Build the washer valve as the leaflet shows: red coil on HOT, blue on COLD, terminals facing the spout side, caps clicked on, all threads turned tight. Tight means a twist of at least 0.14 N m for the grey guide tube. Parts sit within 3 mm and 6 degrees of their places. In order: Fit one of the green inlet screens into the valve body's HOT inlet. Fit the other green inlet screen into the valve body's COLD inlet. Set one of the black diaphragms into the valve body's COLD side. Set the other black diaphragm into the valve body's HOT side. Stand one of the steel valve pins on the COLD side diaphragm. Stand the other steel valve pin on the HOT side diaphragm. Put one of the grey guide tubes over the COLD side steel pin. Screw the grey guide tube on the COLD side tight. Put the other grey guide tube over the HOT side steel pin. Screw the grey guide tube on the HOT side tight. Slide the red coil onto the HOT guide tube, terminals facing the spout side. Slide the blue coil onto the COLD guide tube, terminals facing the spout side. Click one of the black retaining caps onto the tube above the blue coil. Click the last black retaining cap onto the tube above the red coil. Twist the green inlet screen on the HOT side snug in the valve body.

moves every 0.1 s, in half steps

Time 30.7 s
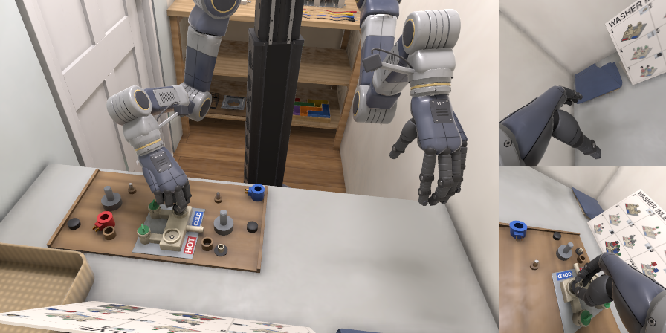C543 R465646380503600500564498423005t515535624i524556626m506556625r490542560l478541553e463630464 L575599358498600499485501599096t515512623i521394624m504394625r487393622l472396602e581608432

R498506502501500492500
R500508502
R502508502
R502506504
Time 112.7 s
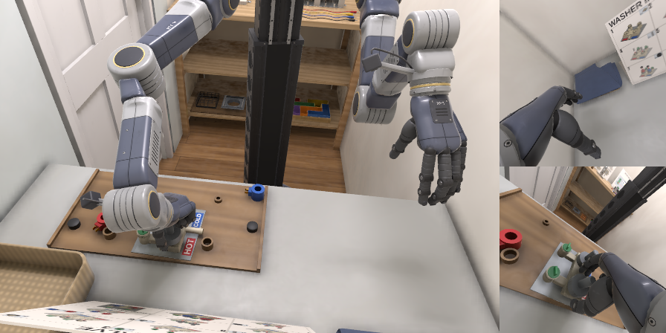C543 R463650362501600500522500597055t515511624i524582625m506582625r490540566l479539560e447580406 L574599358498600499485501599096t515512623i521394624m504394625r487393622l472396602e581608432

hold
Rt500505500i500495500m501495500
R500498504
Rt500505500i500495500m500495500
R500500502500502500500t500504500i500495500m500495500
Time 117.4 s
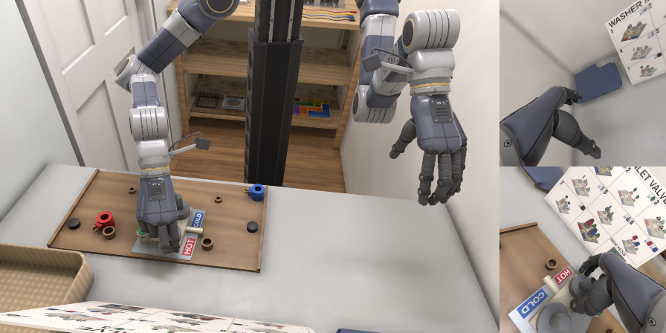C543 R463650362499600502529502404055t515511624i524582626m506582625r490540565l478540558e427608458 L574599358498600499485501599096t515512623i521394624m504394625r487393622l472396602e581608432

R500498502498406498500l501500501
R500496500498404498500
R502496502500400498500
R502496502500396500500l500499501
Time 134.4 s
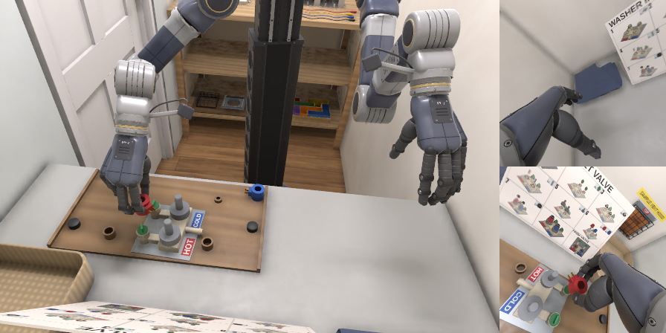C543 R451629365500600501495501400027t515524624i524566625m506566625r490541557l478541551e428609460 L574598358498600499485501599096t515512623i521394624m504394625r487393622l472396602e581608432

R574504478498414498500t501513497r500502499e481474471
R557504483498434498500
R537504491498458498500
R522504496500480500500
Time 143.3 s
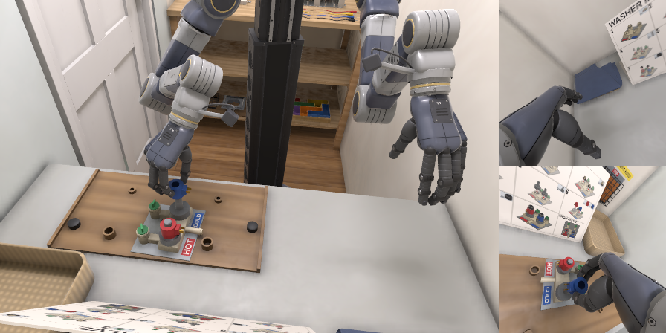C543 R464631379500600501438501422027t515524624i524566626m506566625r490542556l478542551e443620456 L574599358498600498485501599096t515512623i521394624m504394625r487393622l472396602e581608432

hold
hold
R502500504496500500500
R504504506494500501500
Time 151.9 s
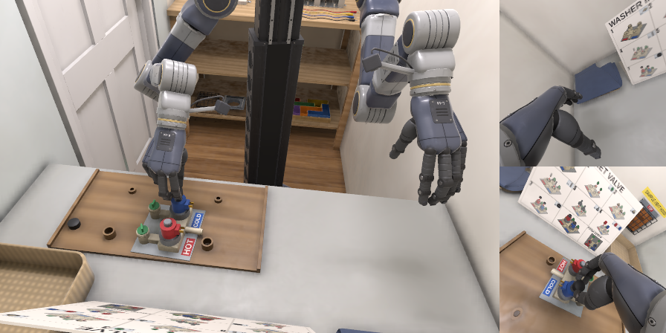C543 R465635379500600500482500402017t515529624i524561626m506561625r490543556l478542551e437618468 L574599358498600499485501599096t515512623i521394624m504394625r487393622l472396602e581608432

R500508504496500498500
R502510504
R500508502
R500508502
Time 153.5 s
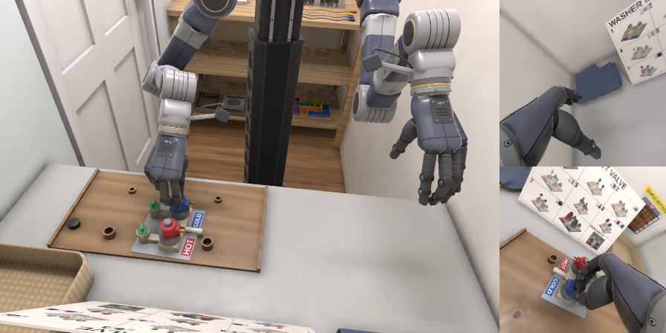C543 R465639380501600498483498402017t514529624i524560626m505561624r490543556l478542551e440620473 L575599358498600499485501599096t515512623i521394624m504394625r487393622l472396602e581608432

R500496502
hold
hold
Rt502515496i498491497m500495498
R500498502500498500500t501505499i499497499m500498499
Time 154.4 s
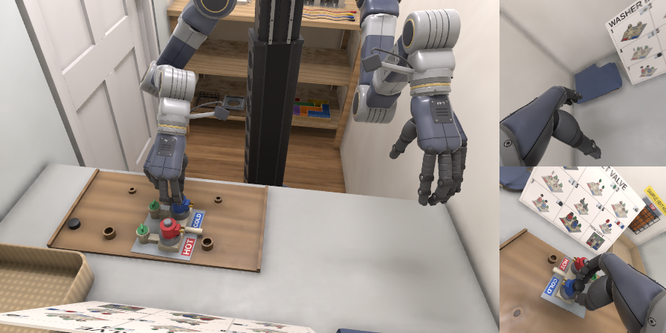C543 R465639380501600499483499401022t515526625i525563626m505563625r490543556l478542551e440619472 L574599358498600499485501599096t515512623i521394624m504394625r487393622l472396602e581608432

R474470498500498500500t500490500i500512499m500512501r500498504l500498504
R447462494500496500500t500493500i499512499l500499503
R419470493500494502500i499508499m501507500r500498507l501498505e458468506
R401482492500494502500r500500504e459466516
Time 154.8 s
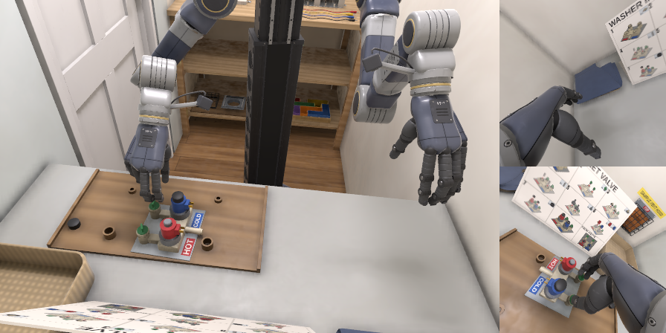C543 R454632378500600499486499401042t514518625i524576625m506575625r490541560l478540554e433615472 L574599358498600499485501599096t515512623i521394624m504394625r487393622l472396602e581608432

R393490491500494500500r500500502l500500502e465468517
R393496489500492500500m500501500r500500502l500500502e471470513
R395500489500492500500l501499502e472472506
R395502489500494500500r500500502l501499503e474472502
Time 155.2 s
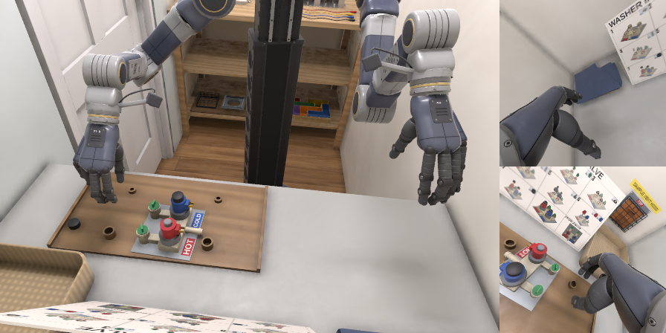C543 R430631376501600500492500400043t515517625i523576625m506576625r490541564l479539558e426608474 L574598358498600498485501599096t515512623i521394624m504394625r487393622l472396602e581608432

R397514491498494502500r500500502e480476498
R403530490498492502500
R421556493500492500500
R443574495500494500500
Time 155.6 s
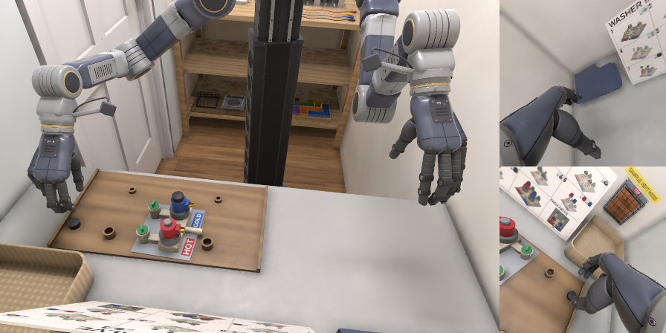C543 R409638373501600500497500400043t515517625i523576625m506576625r490541566l479539560e423604473 L574598358498600498485501599096t515512623i521394624m504394625r487393622l472396602e581608432

R470568499500496502500
R488548503
R500526504500498502500
R502510502
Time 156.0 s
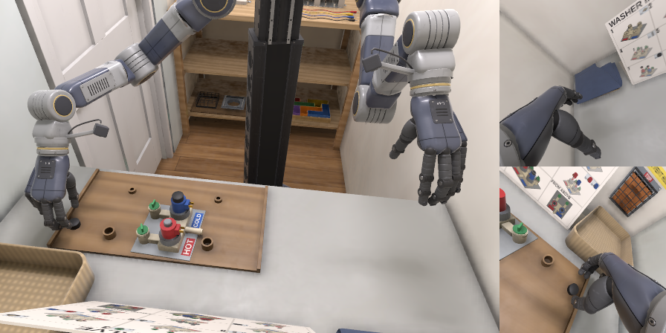C543 R405650373500600501500501400043t515517625i523576625m506576625r490541566l479539560e426607472 L574599358498600499485501599096t515512623i521394624m504394625r487393622l472396602e581608432

hold
hold
hold
R500510504498500500500t500506499i500495500m500495500
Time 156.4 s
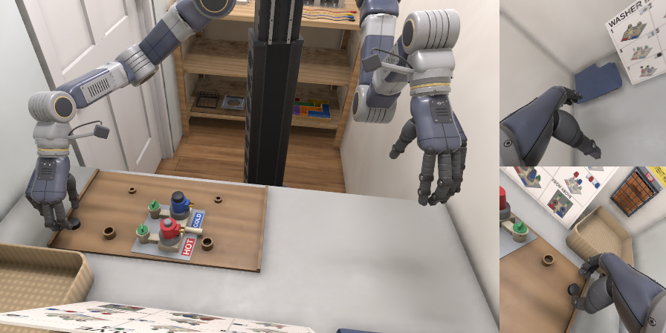C543 R405650373500600500500500400043t515517625i523576625m506576625r490541566l479539560e426607472 L574599358498600499485501599096t515512623i521394624m504394625r487393622l472396602e581608432

R499520506e502504504
R498524504t500505500i500495500
R500522502t500503500i500495500m500496500
R502518502t500503500i500495500m500496500
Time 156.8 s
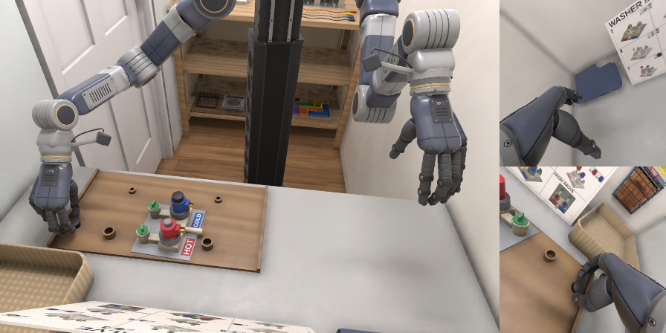C543 R404656373500600500500500400030t515524624i524569625m506570625r490541566l479539560e427609472 L574599358498600499485501599096t515512623i521394624m504394625r487393622l472396602e581608432

R500510502t500504500i500495500m500496500
R500504502t500504500i500495500m500496500
Rt500504500i500495500m500496500
Rt500504500i500495500m500496500
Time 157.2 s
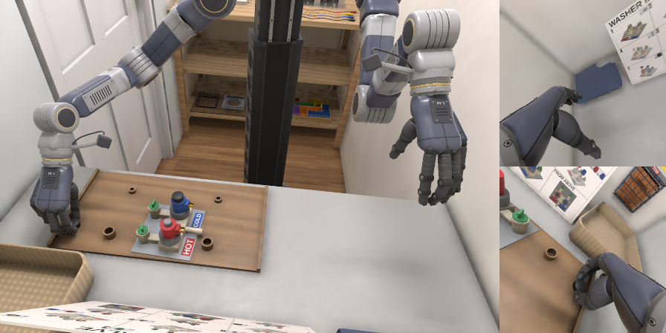C543 R404657373500600500500500400022t515527624i524564626m506565625r490541566l479539560e427609472 L574599358498600499485501599096t515512623i521394624m504394625r487393622l472396602e581608432

Rt500499500i500501500m500496500
Ri500501500m500495500
Rt501509498i499495499m500498499l500501499
R502490504t502517496i499491498m500496498r500500497l500500498
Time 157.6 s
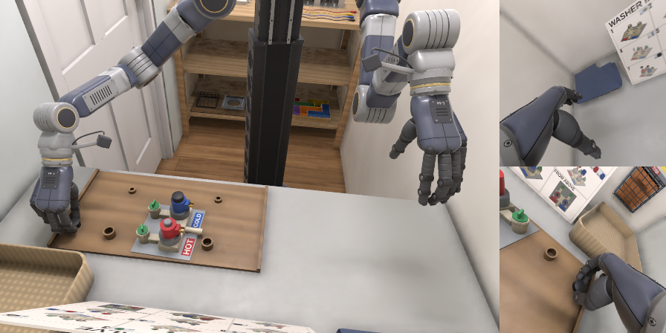C543 R404657373500600500500500400021t515526624i524563626m506562626r490541566l479539559e427609472 L574599358498600499485501599096t515512623i521394624m504394625r487393622l472396602e581608432

R502478502t501513497i499494498m500498498l501500497
R506450501t501512497i499493498m500496498r500500497l501500497
R514426499t501514496i499492497m500494497r500500497
R534414497i499491497l500500498e480476498
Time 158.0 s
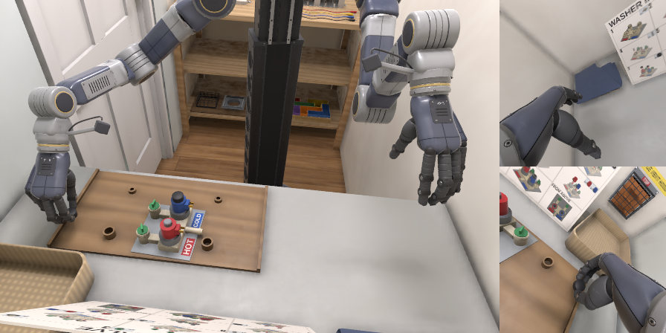C543 R406645373500600500500500400018t515529624i524562625m506563625r490541561l479539556e425607473 L574599358498600499485501599096t515512623i521394624m504394625r487393622l472396602e581608432

R555418491r500500497l500500498e481478494
R577438487t502516496m499493498l500501498e489488489
R593460484t502518494i498491497m499493497r500500497l500501498e498500482
R603480483t503520494i498490497m499492497l500501498e506508475
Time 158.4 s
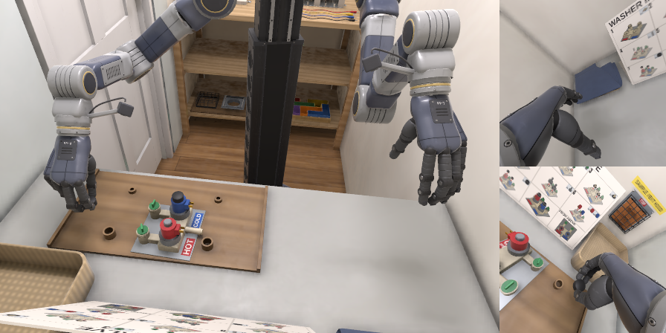C543 R424633369499600500500500400018t515530624i524562625m506563625r490541558l479540553e423604471 L574599358498600499485501599096t515512623i521394624m504394625r487393622l472396602e581608432

R605492481t503521493i498489496m500491496r499501498l500501498e510512471
R605498481e513512467
R605498483r500501499l500501499e515512461
R605500483e514510457
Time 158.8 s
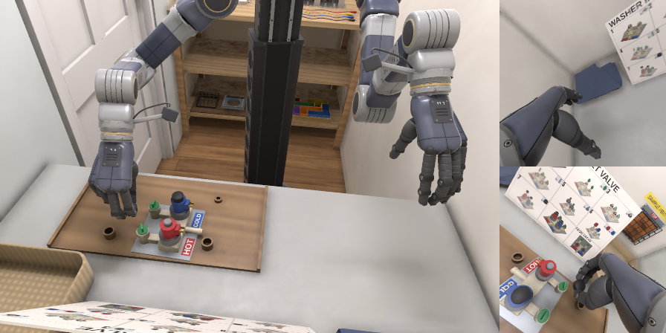C543 R446633365500600500500500400017t515530624i525562625m506563625r490542557l478541551e426607464 L574599358498600499485501599096t515512623i521394624m504394625r487393622l472396602e581608432

R599500483500500498500r500501499e514510453
R579504487e515508461
R555506491
R530504497
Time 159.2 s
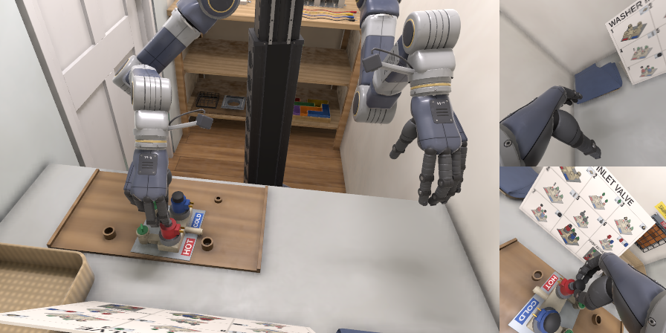C543 R461634362500600500500500400017t515530624i525562625m506563625r490542556l478541551e429609456 L574599358498600499485501599096t515512623i521394624m504394625r487393622l472396602e581608432

R512500501
hold
hold
hold
R502504504
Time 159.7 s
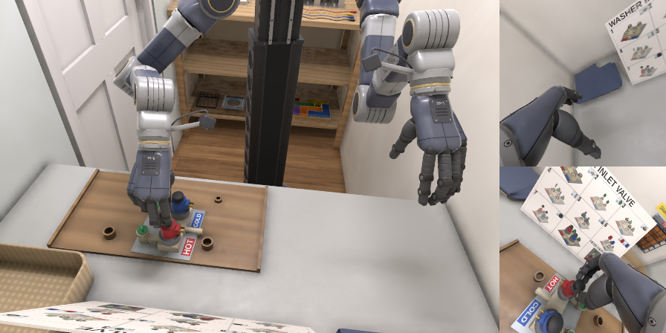C543 R462634362500600500500500400017t515530624i525562625m506563625r490542556l478541551e429609455 L574599358498600499485501599096t515512623i521394624m504394625r487393622l472396602e581608432

R502506504498500498500
R502506504
R502506504
R500510502
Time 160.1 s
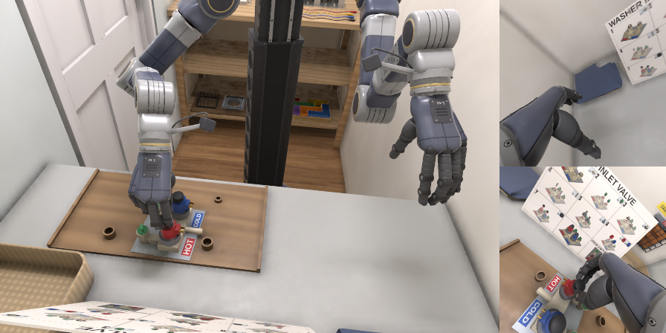C543 R462636362501600499500499400017t515530624i525562625m506563625r490542556l478541551e430611457 L574599358498600499485501599096t515512623i521394624m504394625r487393622l472396602e581608432

R500514502
R502516502
R502512502
R500510502
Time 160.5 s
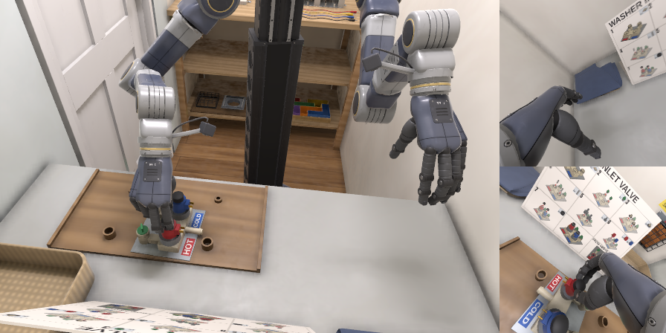C543 R462639362501600498500498400017t515530624i525562625m506562624r490542556l478541551e431612458 L574598358498600498485501599096t515512623i521394624m504394625r487393622l472396602e581608432

R500514502
R500516502
R500514504
R500516504
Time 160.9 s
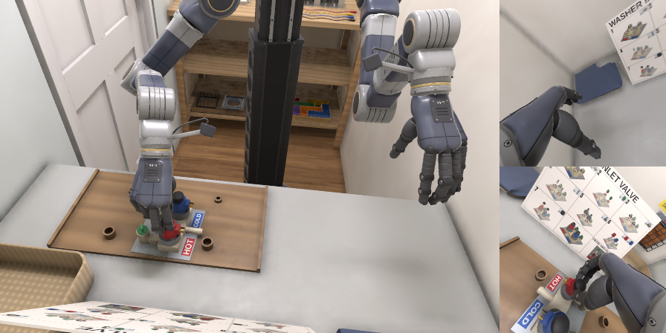C543 R462640362501600498500498400017t515529624i524561625m506562624r490542556l478541551e432612458 L575598358498600498485501599096t515512623i521394624m504394625r487393622l472396602e581608432

hold
R500510502
R500504502
R500500502
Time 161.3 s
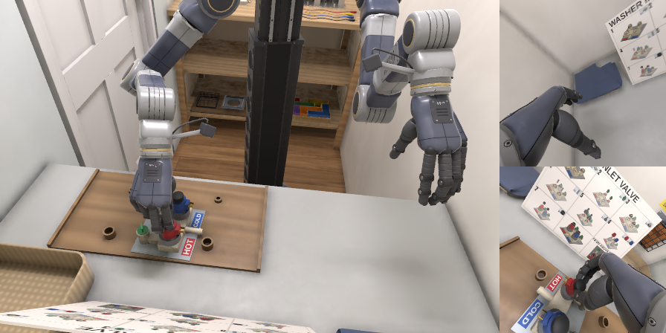C543 R462640362501600498500498400017t515529624i524561625m506562624r490542556l478541551e432612458 L575599358498600498485501599096t515512623i521394624m504394625r487393622l472396602e581608432

R500498504
R500496504
hold
Rt502514496i498492498m500495499r500501499
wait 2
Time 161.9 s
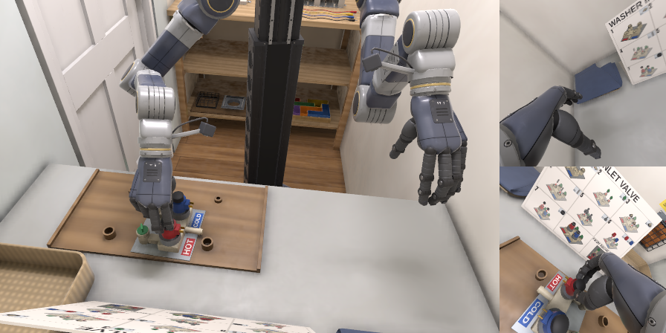C543 R462639362501600499500499400019t515529624i525563626m506563625r490543556l478541551e432612458 L574599358498600499485501599096t515512623i521394624m504394625r487393622l472396602e581608432

hold
Rt501507498i499495499m500497499
Rt500501500i501500500m500499500
R502498502500498500500t500498500i500501500m500501500
R502496502t500497500i500503500m500503500
R502484502t500497500i499504500m500504500e489488491
R502466504t500493500i500509500m500508500r500499502l500499501
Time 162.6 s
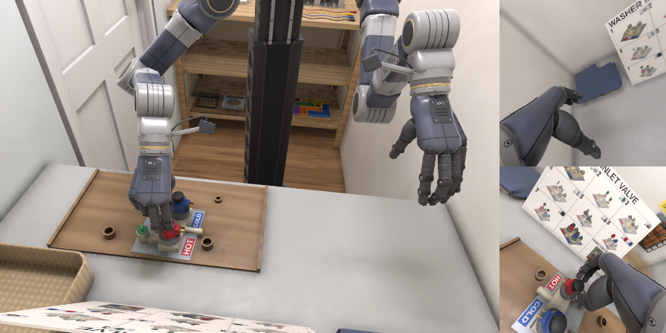C543 R462637362501600499501499400026t515526624i524567626m506567625r490543556l478541551e431611457 L574599358498600499485501599096t515512623i521394624m504394625r487393622l472396602e581608432

R503450516500496502500t500486500i499516500m500515500r500496503l501497503
R504440528500492502500t500479500i500521500m500521500r500498506l501498505
R506434544500490500500t500479500i499521500m500521500r500499504
R509432557502486500500r500500503l500500502
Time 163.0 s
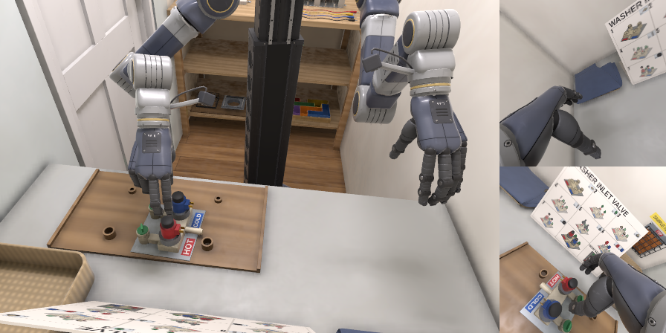C543 R463624369501600499507499400073t515503625i524591626m506591626r490540561l479539556e427607457 L574599358498600499485501599096t515512623i521394624m504394625r487393622l472396602e581608432

R509434563502484502500r500500502l500500502e473474516
R507442562502484502500r500500502
R506456550502490502500r500500502
R507470534502494500500r500500502l500500502
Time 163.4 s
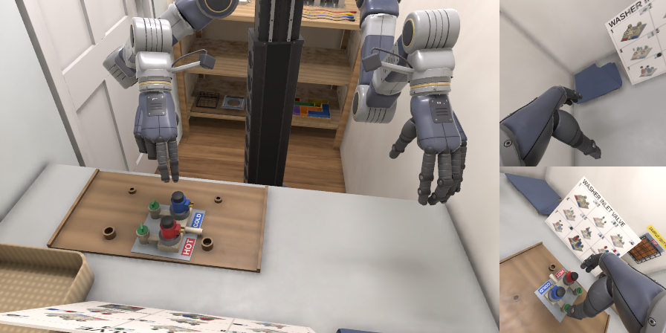C543 R464613380500600500516500401080t515499624i524594626m506594625r490540564l479539557e423603461 L574598358498600499485501599096t515512623i521394624m504394625r487393622l472396602e581608432

R504484518500496500500r500500502
R503494508r500500502
hold
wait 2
R498498500t500509500i500493500m500492500
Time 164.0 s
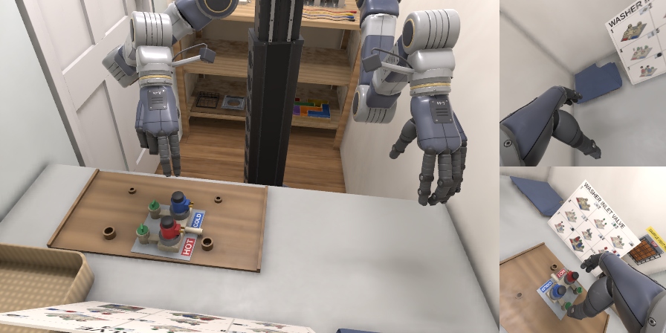C543 R464612382500600500517500401080t515499624i524594626m506594625r490540566l478539559e422602461 L574599358498600499485501599096t515512623i521394624m504394625r487393622l472396602e581608432

R496498498t500512500i500490500m500488500
R494498495t500512500i500490500m500488500
R491498491t500511500i500490500m500488500
R489498489t500510500i500490500m500488500
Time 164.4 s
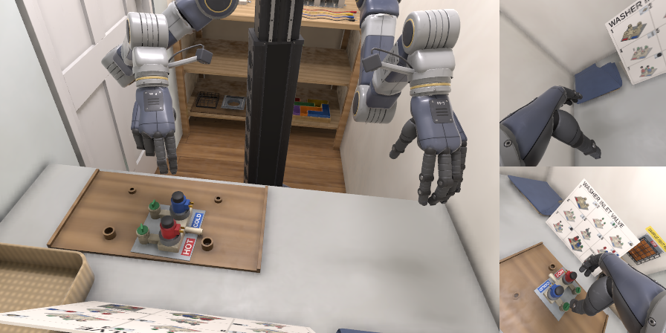C543 R463612380500600500517500401053t515513624i524582626m506580626r490540566l478539559e422602461 L574599358498600499485501599096t515512623i521394624m504394625r487393622l472396602e581608432

R485498485t500510500i500489500m500488500
R483498483t500509500i500487500m500487500
R480500482500500500500t500510500i500487500m500494500
R478500480t500510500i500493500m500494500
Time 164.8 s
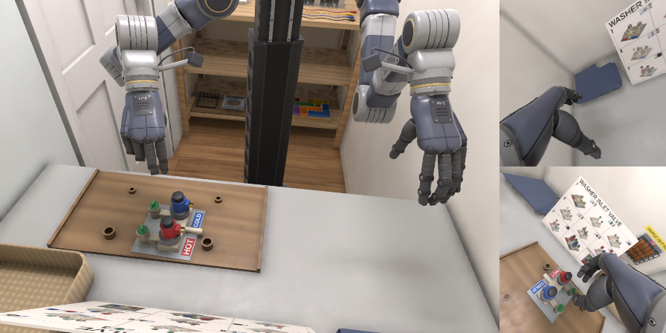C543 R459612376500600500517500401026t515525625i524567626m506565626r490540566l478539559e421601460 L574599358498600499485501599096t515512623i521394624m504394625r487393622l472396602e581608432

R478498480t500501499i500497499m500497499
R480498480t501507498i499494498m500493498r500500499l501500499
R478498478t500501499i500498499m500499499r499500500l501500501e491486491
R478498480t501508498i500496499m500497499r500500499l500500499
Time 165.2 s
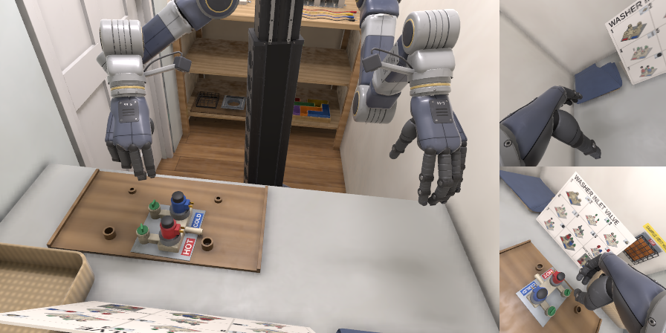C543 R454612371500600500517500402014t515531623i523561625m506560624r490540565l479539559e420599458 L574599358498600499485501599096t515512623i521394624m504394625r487393622l472396602e581608432

R480498482t501512497i500494499m500496498r500500497l500500498
R482498481t501514496i499493498m499494498l501500497
R483498483t499495502i500504501m500504501r500500502l500500502
R487498487m500506503r500500502l500500502
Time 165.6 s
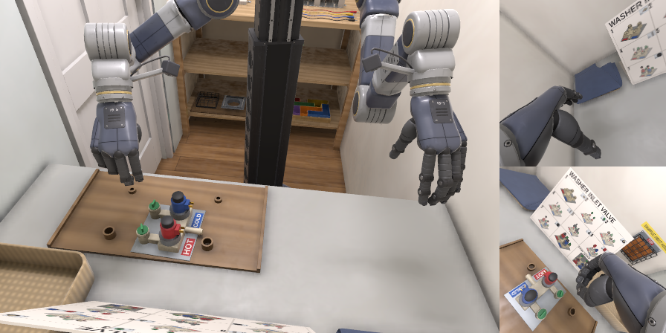C543 R450612367500600500517500402000t516543620i523555623m506556623r490540563l479539557e419597456 L574599358498600499485501599096t515512623i521394624m504394625r487393622l472396602e581608432

R489498491i501506502r500500502
R494498495r500500501l500500501
R496498496
hold
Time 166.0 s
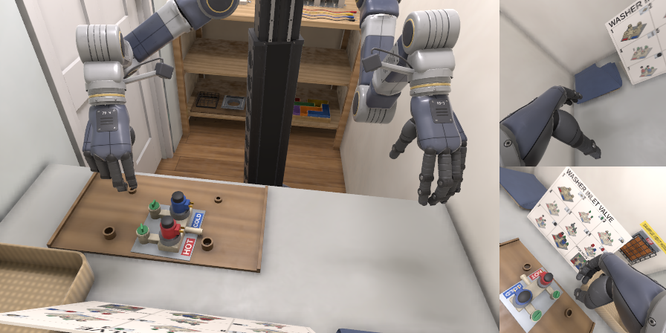C543 R447612364500600500517500402015t515532624i524562625m506562626r490540566l478539560e419597455 L574599358498600499485501599096t515512623i521394624m504394625r487393622l472396602e581608432

hold
hold
R502508504500478500500
R502520504500452500500
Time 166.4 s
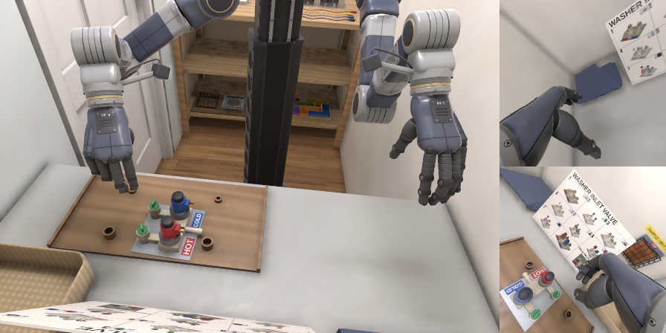C543 R447613364500600500524500403015t515532624i524562625m506562626r490540566l478539560e419597455 L574599358498600499485501599096t515512623i521394624m504394625r487393622l472396602e581608432

R500534502500430500500
R502544502498416500500
R502554502498410500500e503490468
R502560502498408500500e504484453
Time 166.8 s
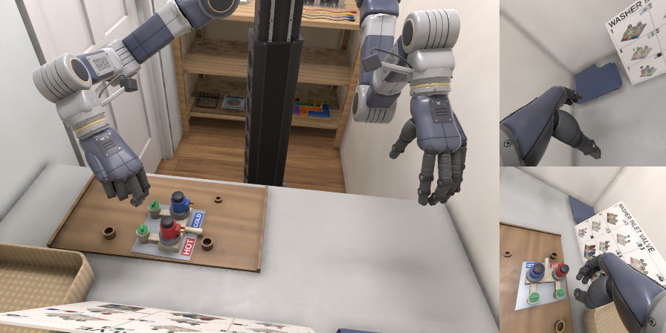C543 R447624364500600500579500439015t515532624i524562625m506562626r490540566l478539560e420596452 L574598358498600499485501599096t515512623i521394624m504394625r487393622l472396602e581608432

R502562502498408500500e511482439
R502560502498410500500e516480428
R502554502498410502500e521472420
R502546504498412502500e527468419
